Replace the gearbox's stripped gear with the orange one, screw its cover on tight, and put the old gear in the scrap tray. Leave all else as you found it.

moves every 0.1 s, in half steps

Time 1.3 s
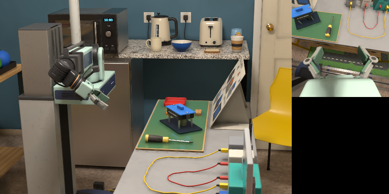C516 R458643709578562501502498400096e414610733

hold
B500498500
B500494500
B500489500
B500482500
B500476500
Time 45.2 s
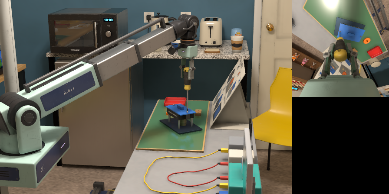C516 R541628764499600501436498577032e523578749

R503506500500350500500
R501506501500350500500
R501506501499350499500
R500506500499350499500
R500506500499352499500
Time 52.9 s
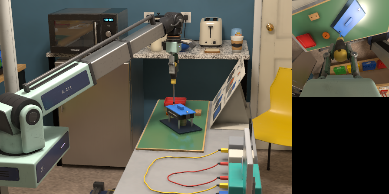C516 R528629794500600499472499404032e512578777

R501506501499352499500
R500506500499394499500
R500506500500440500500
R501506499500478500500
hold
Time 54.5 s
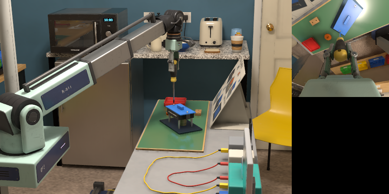C516 R528626794499600499438499421032e512576777

R500500500500654500500
R499500499500656500500
R499498499500656500500
R499498499500656500500
R500500500501654501500
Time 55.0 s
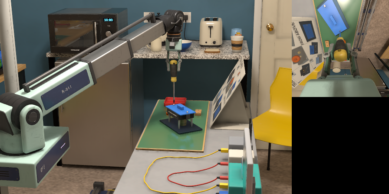C516 R528626794499600500402499520032e512576776

R500500500501654501500
R500500500500654500500
R497500500500656500500
R499500501500656500500
R499500501500656500500
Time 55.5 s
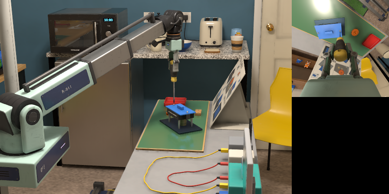C516 R528626794500600501475499597032e511576776

R500500500500656500500
R499500501500654500500
R499500501500654500500
R501504501501654501500
R501510501501648501500
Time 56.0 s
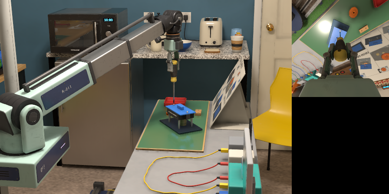C516 R528627794501600501575499566032e511576776

R501516501500606500500
R500518500500550500500
R500514500501472499500
R499508499500408500500
R499506499500366500500
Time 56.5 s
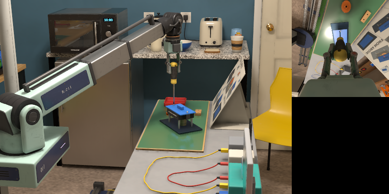C516 R528629794501600501590498544032e511579776

R500506500499348499500
R501506499500344500500
R501506499500342500500
R501506499500342500500
R501506499500342500500
